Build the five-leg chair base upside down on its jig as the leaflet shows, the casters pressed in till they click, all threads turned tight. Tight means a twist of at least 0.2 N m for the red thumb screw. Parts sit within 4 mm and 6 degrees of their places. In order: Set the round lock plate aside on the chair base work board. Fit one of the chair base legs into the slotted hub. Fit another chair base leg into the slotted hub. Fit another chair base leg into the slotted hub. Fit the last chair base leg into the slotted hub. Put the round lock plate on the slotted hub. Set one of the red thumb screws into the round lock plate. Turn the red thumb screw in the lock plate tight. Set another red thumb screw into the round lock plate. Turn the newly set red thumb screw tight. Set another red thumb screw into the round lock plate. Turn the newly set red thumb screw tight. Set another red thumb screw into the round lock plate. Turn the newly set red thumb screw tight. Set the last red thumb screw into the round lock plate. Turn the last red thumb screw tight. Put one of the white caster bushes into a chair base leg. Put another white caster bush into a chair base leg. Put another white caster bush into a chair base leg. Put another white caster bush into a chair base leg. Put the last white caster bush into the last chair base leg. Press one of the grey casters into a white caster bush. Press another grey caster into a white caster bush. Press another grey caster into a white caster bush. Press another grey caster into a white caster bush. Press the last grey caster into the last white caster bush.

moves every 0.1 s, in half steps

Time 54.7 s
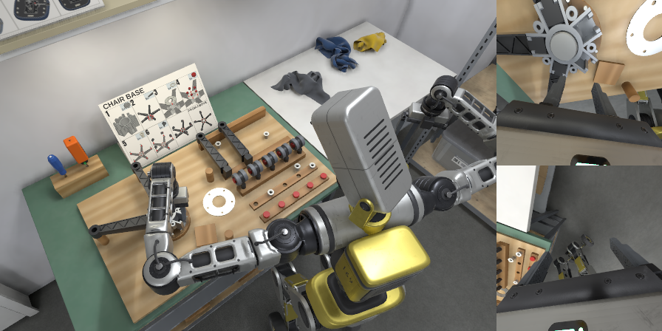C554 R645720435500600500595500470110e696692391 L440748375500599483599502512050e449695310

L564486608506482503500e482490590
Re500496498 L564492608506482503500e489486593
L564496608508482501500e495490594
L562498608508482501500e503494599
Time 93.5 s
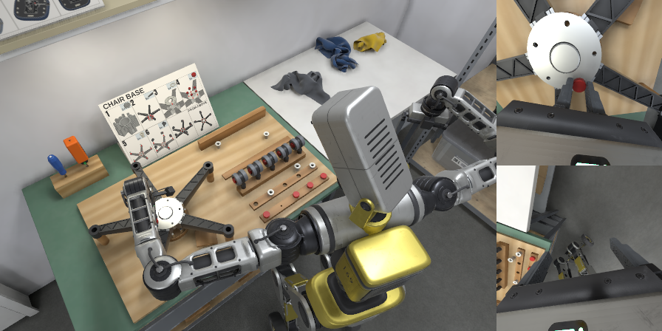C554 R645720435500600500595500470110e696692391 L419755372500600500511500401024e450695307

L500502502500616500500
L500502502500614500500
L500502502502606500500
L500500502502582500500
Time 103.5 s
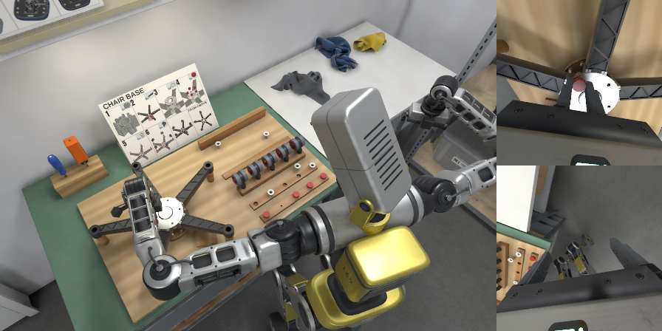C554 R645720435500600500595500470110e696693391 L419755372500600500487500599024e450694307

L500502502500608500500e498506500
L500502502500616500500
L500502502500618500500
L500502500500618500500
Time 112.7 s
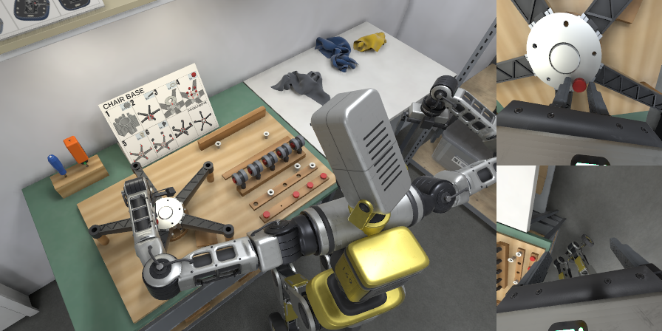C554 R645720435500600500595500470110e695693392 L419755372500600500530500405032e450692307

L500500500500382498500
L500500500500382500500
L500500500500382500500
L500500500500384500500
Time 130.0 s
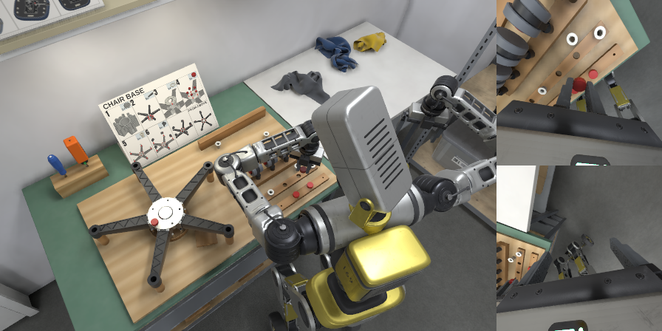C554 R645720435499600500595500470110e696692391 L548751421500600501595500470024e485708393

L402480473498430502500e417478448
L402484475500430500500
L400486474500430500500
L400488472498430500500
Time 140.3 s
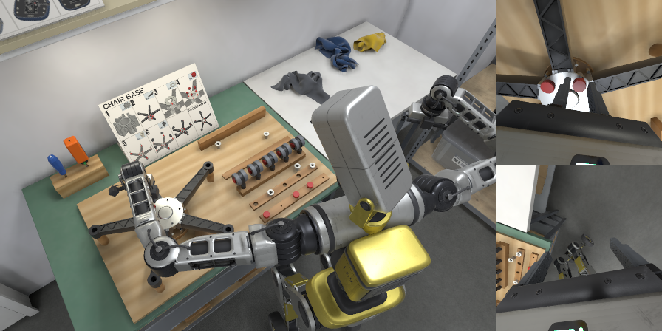C554 R645720435500600500595500470110e696692391 L414755386500600500501500600032e447699321

L500500500500412500500
L500500500500442500468
L500500500500472500500
L500500500500492500500
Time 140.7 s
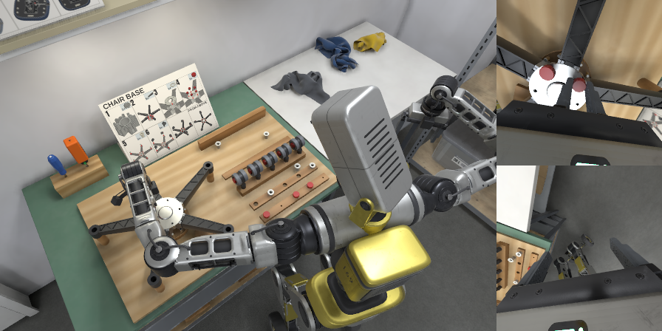C554 R645720435500600500595500470110e696692391 L414755386500600500454500589024e447699321

hold
L500500500500506500500
L500500500500530500500
L500502500500560500500
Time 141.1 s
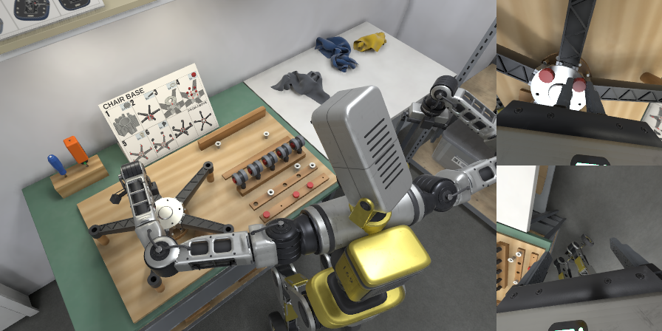C554 R645720435500600500595500470110e696692391 L414755386500600500469500595024e447699321

L500502500500588500500e498494500
L500504500500606500500
L500504500500614500500
L500504500500618500500
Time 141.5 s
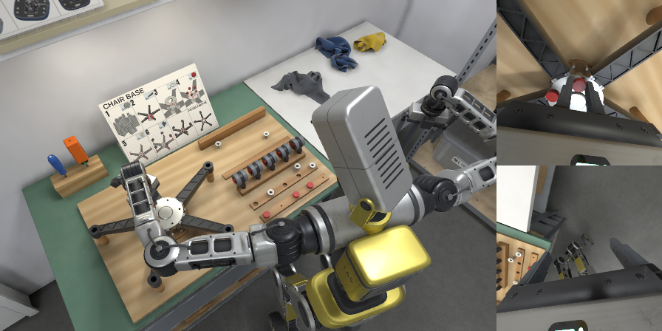C554 R645720435500600500595500470110e696692391 L414755386500600500548500588024e447699322

L500504500500618500500
L500504500500618500500
L500504500500618500500
L500504498500618500500
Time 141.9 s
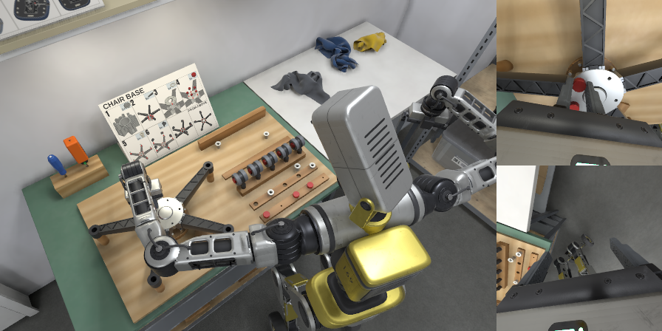C554 R645720435500600500595500470110e696692391 L414755386500600500599500517024e447699322

L500504498500616500500
L500504498500616500500
L500504500500618500500
L498504500500618500500e498494498
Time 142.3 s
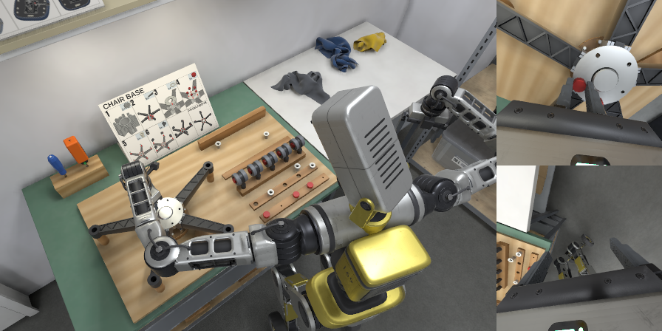C554 R645720435500600500595500470110e696692391 L415755386500600500575500434024e447699322

L498504500500618500500
L498504500500616500500
L498504500500616500500
L498502500500618500500
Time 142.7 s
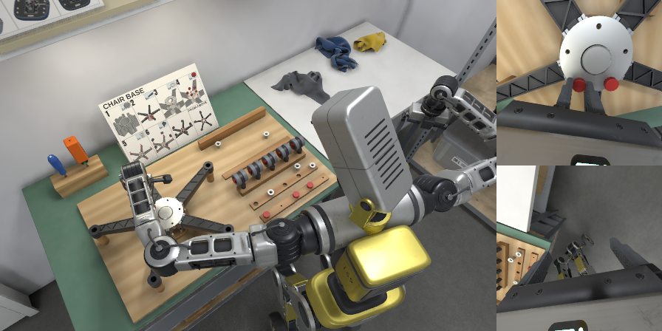C554 R645720435499600500595500470110e696692391 L415755386500600500496500400024e447699322

L498502500502618500500
L498502500502612500500
L498500500500588500500
L498500502500558500500
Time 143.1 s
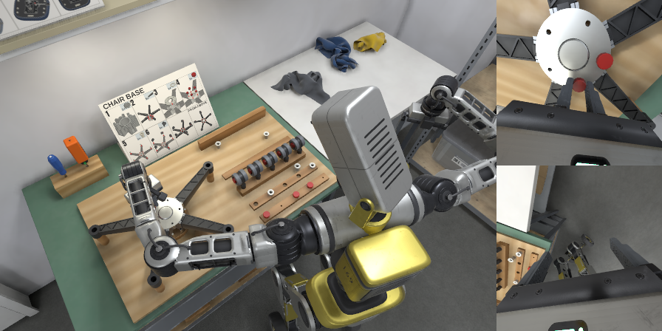C554 R645720435500600500595500470110e696692391 L415755386500600500429500429024e447699322

L498500502502528500500
hold
hold
L498500502500500500510
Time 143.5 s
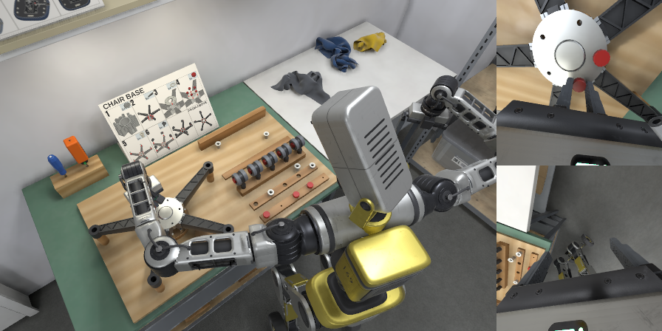C554 R645720435500600500595500470110e696692391 L414755386500600500424500435028e447699321

L498500502500500500508
L500500500502494500500
L502500500502470500500
L500500500500440500500
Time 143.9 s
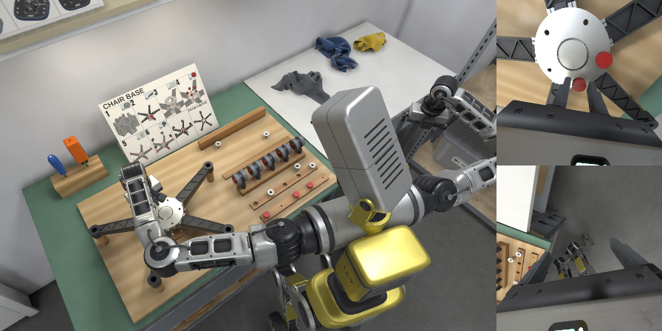C554 R645720435500600500595500470110e696692391 L414755386500600500431500428032e447699321

L500500500500412500500
L500500500500392500500
L500500500500384500500
L500500500500384500500e498494500
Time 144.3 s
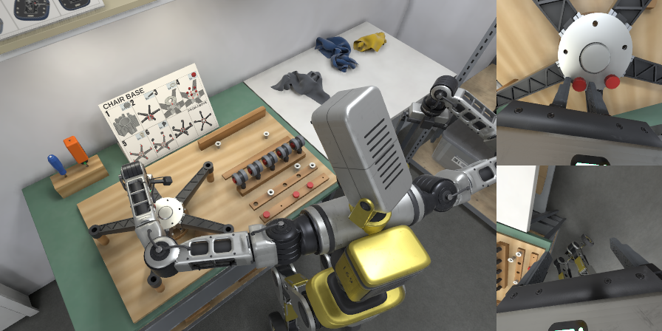C554 R645720435500600500595500470110e696692391 L414755386500600500511500401032e447699321

L500500500500384500500
L500500500500382500500
L500502500500382498500
L500500500500382498500
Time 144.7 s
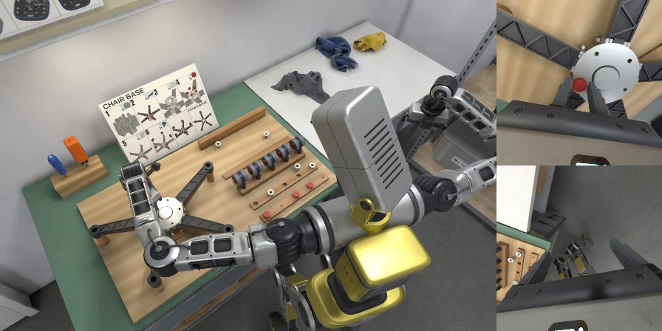C554 R645720435500600500595500470110e696692391 L414755386500600500585500447032e447699321

L500500500500384500500
L500500500500384500500
L500500500500382500500
L500500498500382500500
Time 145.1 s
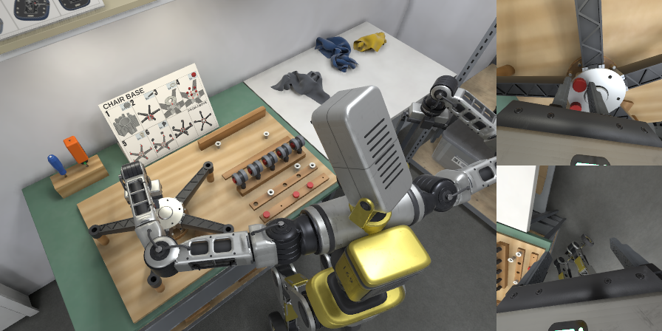C554 R645720435500600500595500470110e696692391 L414755386500600500594500533032e447699321

L502500500500384500500
L500498500500384498500
L500500500500382498500
L500502500500382500500e498494498
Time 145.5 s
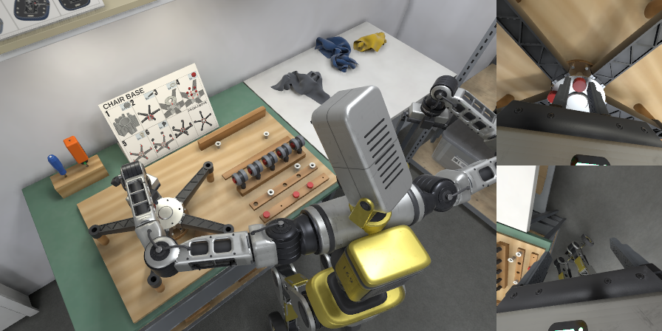C554 R645720435500600500595500470110e696692391 L414755386500600500534500594032e447699321

L500500500500384500500
L500498500500388500500
L500500500500412500500
L500500500500442500468
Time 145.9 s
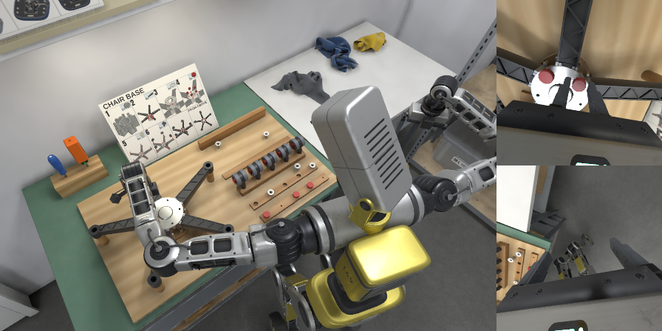C554 R645720435500600500595500470110e696692391 L414755386500600500462500592031e447699321

L500500500500472500500
L500500500500492500500
hold
L500500500500504500500
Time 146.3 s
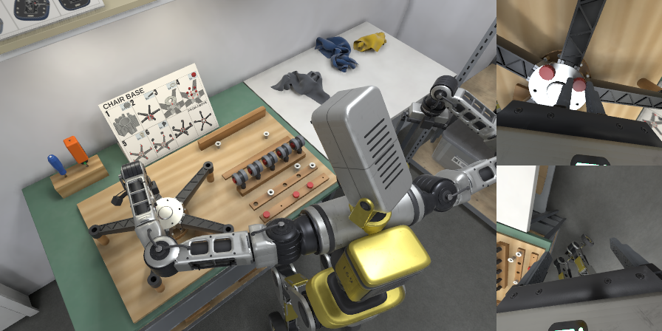C554 R645720435500600500595500470110e696692391 L414755386500600500455500589024e447699321

L500502500500530500500
L500502500500560500500
L500502500500588500500
L500502500500608500500
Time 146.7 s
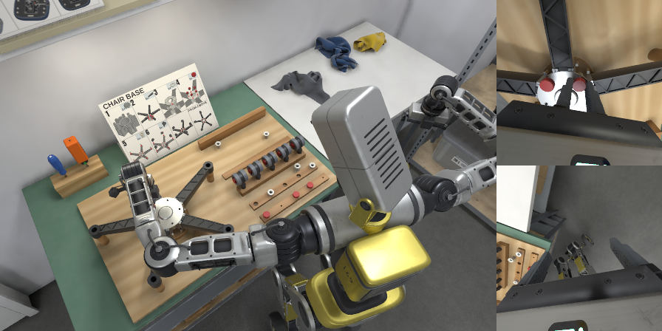C554 R645720435500600500595500470110e696692391 L414755386500600500506500600024e447699321

L500502500500616500500
L500502500500616500500
L500502500500616500500
L500504500500618500500
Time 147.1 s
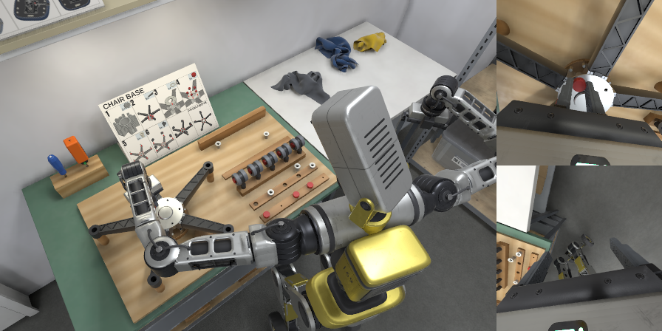C554 R645720435500600500595500470110e696692391 L414755386500600500581500559024e447699321

L500504500500618500500e498494500
L500504500500618500500
L500504500500618500500
L500504500500618500500
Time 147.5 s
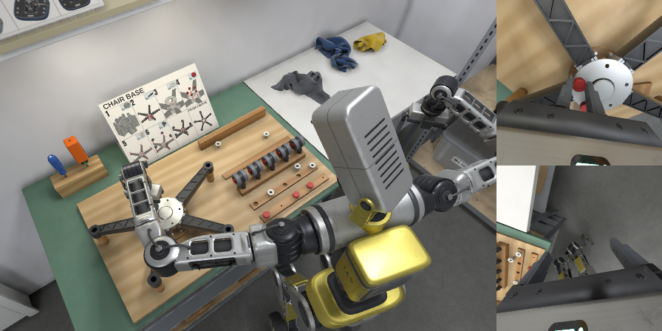C554 R645720435500600500595500470110e696692391 L414755386500600500596500473024e447699321

L500504500500616500500
L500504500500616500500
L500504500500618500500
L500502500500618500500
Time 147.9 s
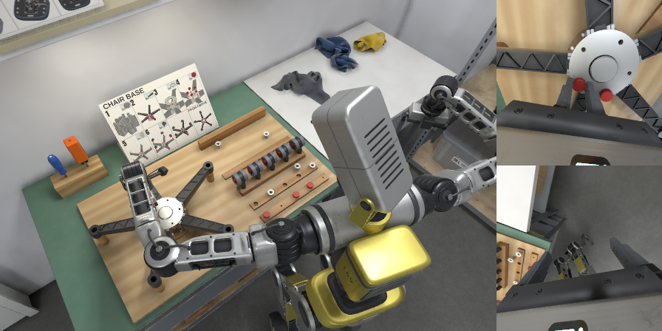C554 R645720435500600500595500470110e696692391 L414755386500600500539500408024e447699321

L500502500500618500500
L500502500500618500500
L500502500500616500500
L500502500500612500500
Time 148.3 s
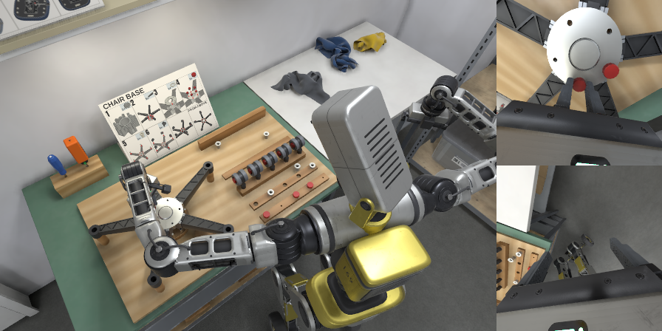C554 R645720435500600500595500470110e696692391 L414755386500600500463500407024e447699321

L500502500500588500500
L500502500500558500500
L500500500500530500500
hold
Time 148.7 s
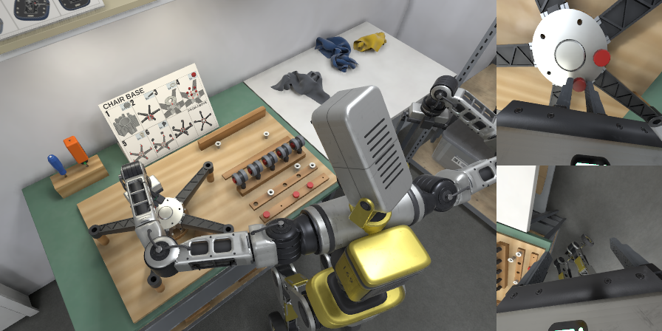C554 R645720435500600500595500470110e696692391 L414755386500600500424500435024e447699321

hold
L500500500500500500510
L500500500500500500508
hold
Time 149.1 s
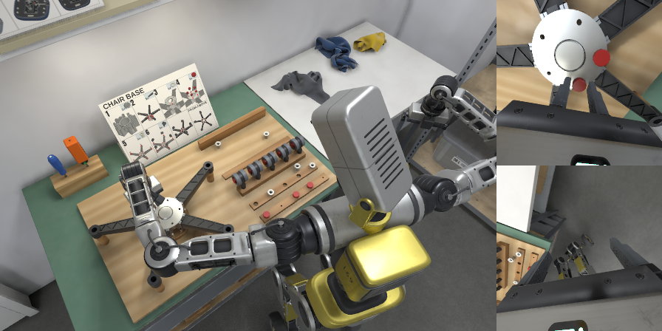C554 R645720435500600500595500470110e696692391 L415755386500600500424500435032e447699321

hold
L500500500500494500500
L500500500500470500500e498494500
L500500500500440500500
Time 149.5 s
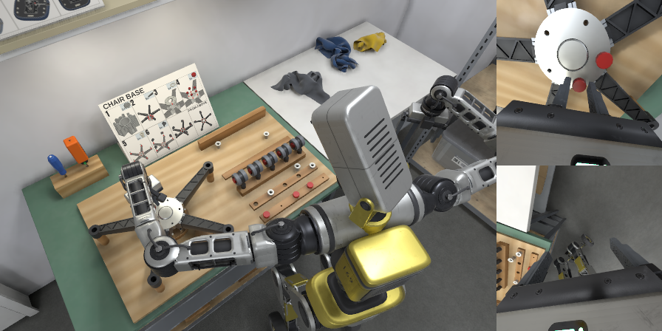C554 R645720435500600500595500470110e696692391 L415755386500600500435500424032e447699321

L498500500500412500500
L498502500500392500500
L500500500500384500500
L500500500500384500500
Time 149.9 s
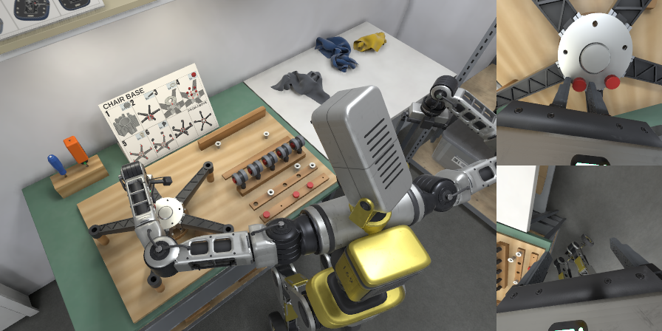C554 R645720435500600500595500470110e696692391 L414755386500600500511500401032e447699321

L500500500500384500500
L500500500500382500500
L500500500500382500500
L500500500500382500500
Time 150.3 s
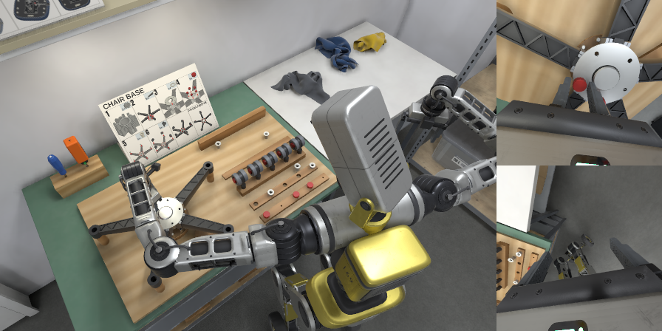C554 R645720435500600500595500470110e696692391 L414755386500600500585501447032e447699321

L502500500500384498500e498496502
L502500500500384498500
L498498500500382500500
L498500500500382500500
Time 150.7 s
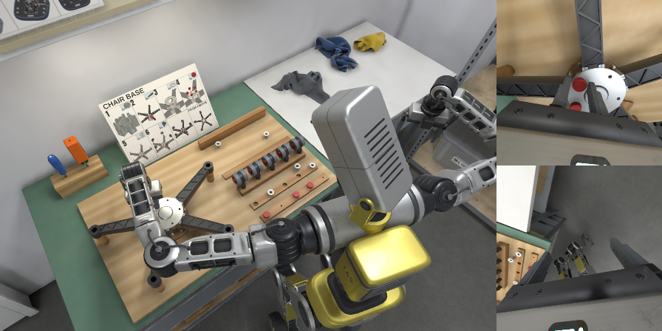C554 R645720435500600500595500470110e696692391 L414755386500600500595500533032e447699321

L500500500500382500500
L502500500500384500500
L502500500500384498500
L500500500500382498500
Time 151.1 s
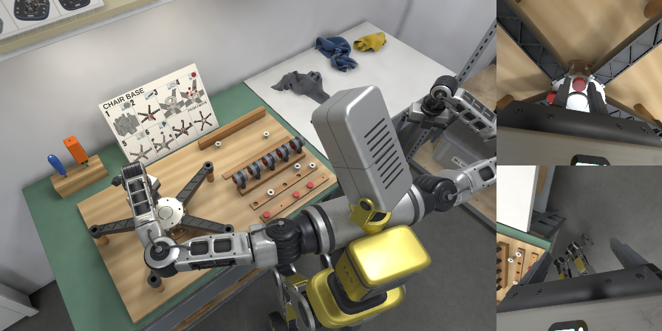C554 R645720435500600500595500470110e696692391 L414755386500600500534500594032e447699321

L500502500500382500500
L500500500500388500500e498496500
L500498500500414500500
L500500500500442500468
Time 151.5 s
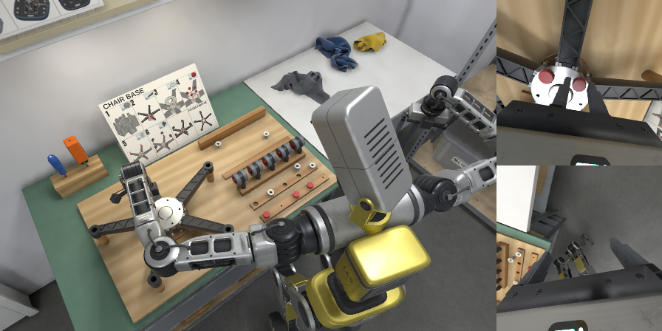C554 R645720435500600500595500470110e696692391 L414755386500600500462500592032e447699321

L500502500500470500500
hold
hold
L500500500500506500500
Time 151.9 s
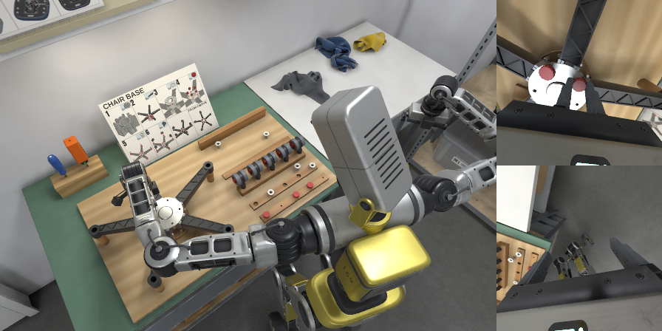C554 R645720435500600500595500470110e696692391 L414755386500600500455500589024e447699321

L500500500500530500500
L500500500500560500500
L500500500500588500500
L500500500500608500500
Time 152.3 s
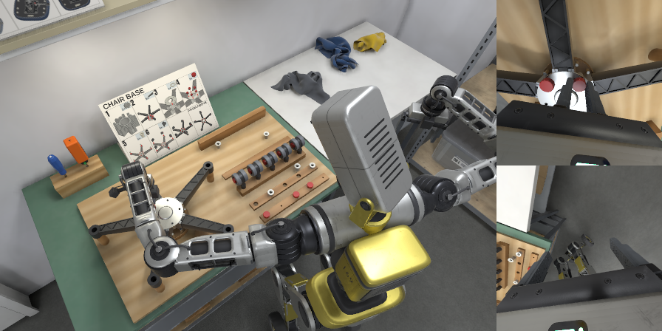C554 R645720435500600500595500470110e696692391 L414755386500600500506500600024e447699321

L500500500500616500500
L500500500500616500500
L500500500500616500500
L500500500500618500500
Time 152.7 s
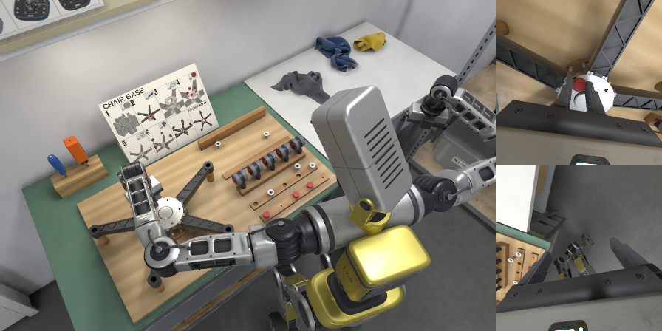C554 R645720435500600500595500470110e696692391 L414755386500600500574500567024e447699321

L500500500500618500500e498494500
L500500500500618500500
L500500500500618500500
L500500500500616500500
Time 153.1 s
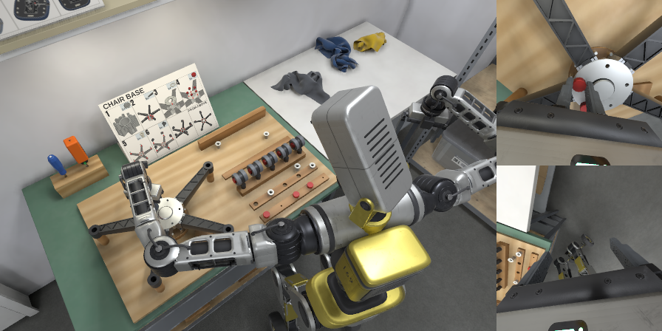C554 R645720435500600500595500470110e696692391 L414755386500600500596500473024e447699321

L500500500500616500500
L500500500500618500500
L500500500500618500500
L500500500500618500500
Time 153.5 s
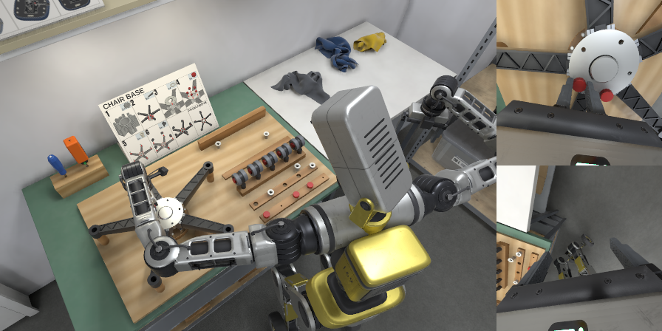C554 R645720435500600500595500470110e696692391 L414755386500600500539500408024e447699321

L500500500500618500500
L500500500500616500500
L500500500500616500500
L500500500500612500500e498494500
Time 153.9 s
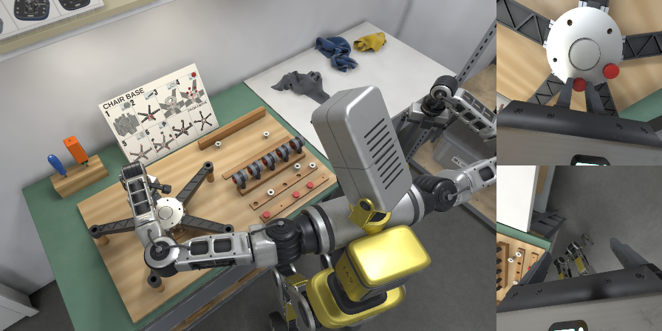C554 R645720435500600500595500470110e696692391 L414755386500600500453500412024e447699321

L500500500500588500500
L500500500500558500500
L500500500500530500500
hold
